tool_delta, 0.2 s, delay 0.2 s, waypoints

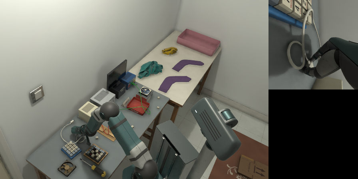R -249 1374 1015, 7 81 58, -99 0 11, 10, tips 14 28 125, 15 61 126, 7 44 68. Base. Camera 1388, 7 68 73, 99 -10 0

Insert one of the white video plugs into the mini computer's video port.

R501500501500501500508t501496500i500509500m499500503 B500500500
